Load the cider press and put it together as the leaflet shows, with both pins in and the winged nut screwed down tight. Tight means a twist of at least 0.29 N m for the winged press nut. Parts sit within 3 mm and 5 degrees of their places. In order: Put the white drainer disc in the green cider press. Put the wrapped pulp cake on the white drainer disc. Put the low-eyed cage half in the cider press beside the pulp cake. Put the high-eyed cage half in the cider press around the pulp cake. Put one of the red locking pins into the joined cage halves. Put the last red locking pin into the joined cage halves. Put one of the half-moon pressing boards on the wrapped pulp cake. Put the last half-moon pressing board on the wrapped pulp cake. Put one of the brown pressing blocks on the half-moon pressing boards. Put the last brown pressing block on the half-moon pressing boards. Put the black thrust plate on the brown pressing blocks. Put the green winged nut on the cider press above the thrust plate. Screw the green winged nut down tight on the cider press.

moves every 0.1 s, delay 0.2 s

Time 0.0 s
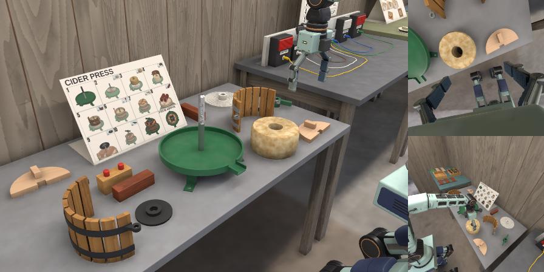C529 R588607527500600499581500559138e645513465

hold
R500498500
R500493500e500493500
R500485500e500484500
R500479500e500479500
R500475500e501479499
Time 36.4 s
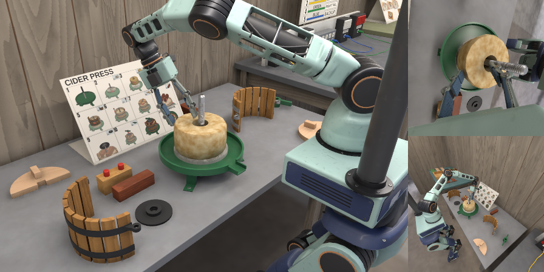C529 R484623503546588488584452476073e506534447

hold
hold
R501501499499500499491
R501502499499500498500
R501502499
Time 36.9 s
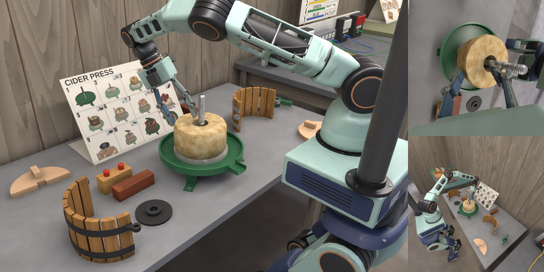C529 R484623503547587487584451477072e505535448

R502501499499500498500
hold
hold
hold
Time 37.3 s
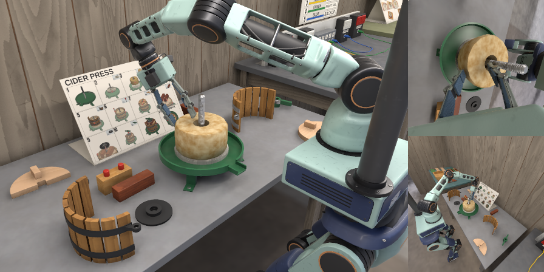C529 R483623503549586486583449478065e505537449

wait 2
R498499500
R495498500
R496499500
R498500500
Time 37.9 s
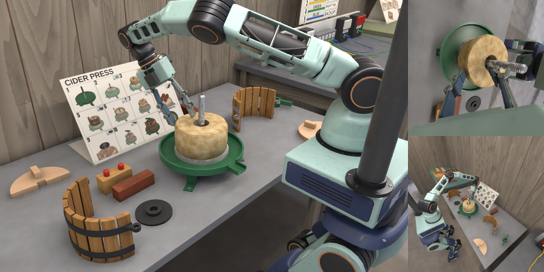C529 R482622503549586486583449478064e505538450

hold
hold
hold
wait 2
R499500501
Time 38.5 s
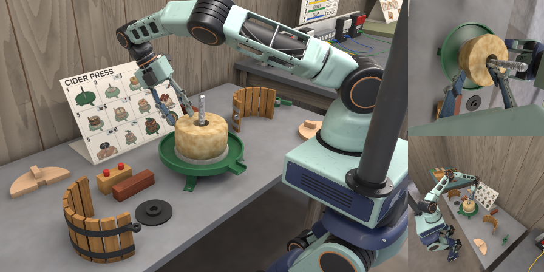C529 R482622503549586486583449478064e505538451

hold
hold
hold
R500490500
R500478500
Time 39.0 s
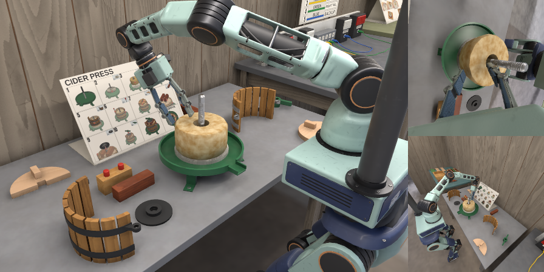C529 R482622504549586486583449478064e505538451

R502465502500501501500
R504458505
R509459513501503502500e509482504
R515465522502505503500
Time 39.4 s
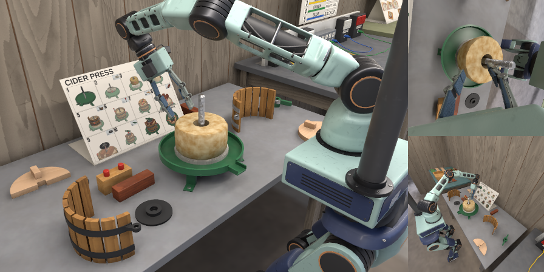C529 R482613504549586486583449477064e506534451

R523476533502507505500
R530486544502509507500
R534495549503510508500
R535501551504511508500
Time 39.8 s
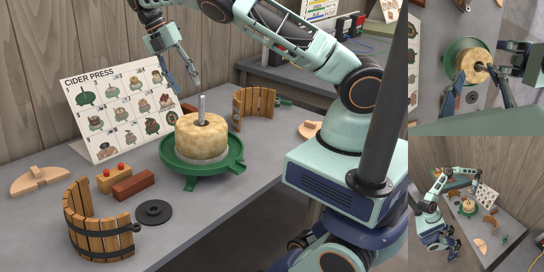C529 R488598513543589485584454470064e512525455

R534506550504511508500e513496527
R534509551505510508500e512500528
R534510550505510508500e514501528
R535511551506511508500
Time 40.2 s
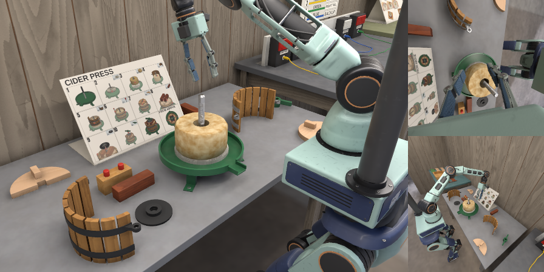C529 R504598535529594483583466455064e518521467

R534512550506510507500
R534513550506510506500
R533515550507510507500
R533516549507510507500
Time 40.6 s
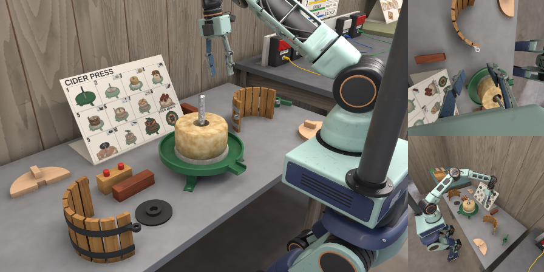C529 R519603556516598486577479440064e525522481

R532519548507510506500e518515530
R530522545507510505500e517518528
R524525535506507504500e514516522
R516525523504505503500e509514515
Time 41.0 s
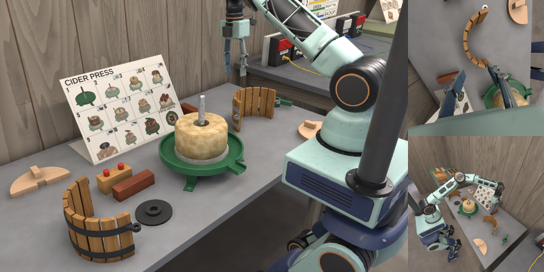C529 R533610578505600494568492427064e534528495

R507521512
R501516505502501501500
R499509500
hold
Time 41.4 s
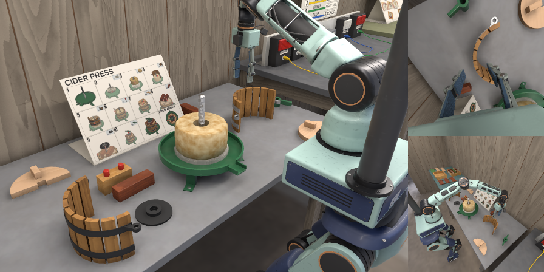C529 R541620589500600499562499422064e539535503

R499500500
hold
hold
hold
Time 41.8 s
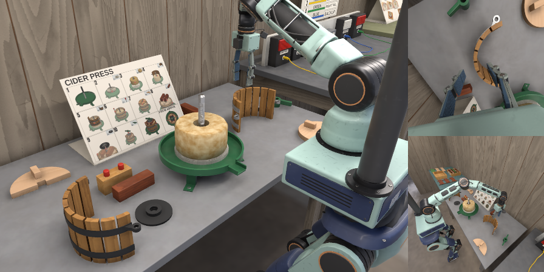C529 R541623589500600500562500422064e539535503

R500510499500499500476
R500519499499499499500
R500524500
R500523500500500500500
R500519499
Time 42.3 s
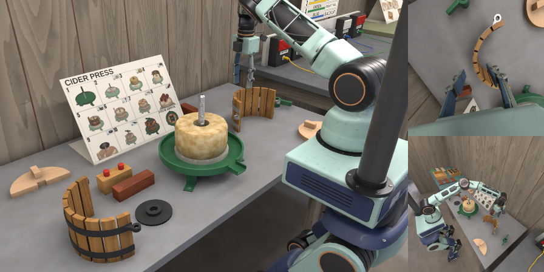C529 R541628589501600499563499422052e538538504

R500512500
R500507500
hold
hold
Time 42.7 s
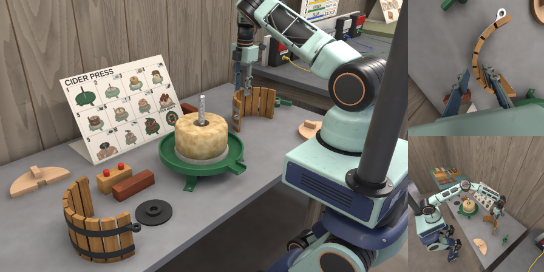C529 R541635589500600499563499422040e538540505

R500500500
hold
hold
R500500500500500500460
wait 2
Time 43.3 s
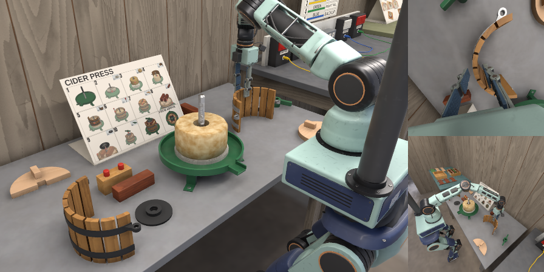C529 R541636589500600499563499422040e538541505

hold
hold
hold
hold
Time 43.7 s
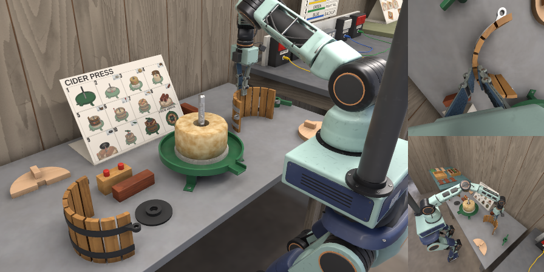C529 R541636589500600499563499422011e538541505

hold
R499494499
R498485498
R493471493
R486460484e490478481
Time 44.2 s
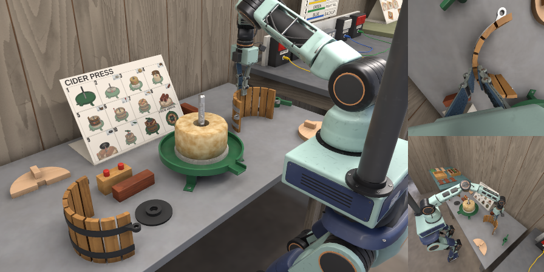C529 R541635589500600499563499422011e538540505

R478454476500499499500
R473453470499498499500
R470453466
R469455465499499500500
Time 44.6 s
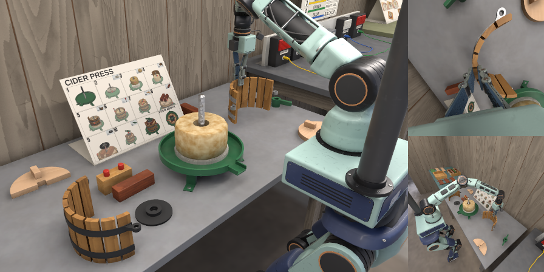C529 R535621583500600500563500422011e534531497

R467457463499498500500
R466459462e491479464
R465463461499498500500e492482465
R464465460e495483465
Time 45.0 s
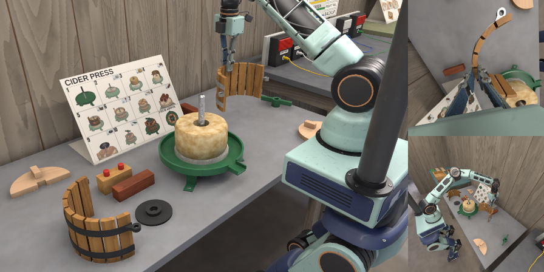C529 R522601568500600500565500424011e530517481

R463468458499498499500
R460472456
R459481456499498500500
R459490454499497500500
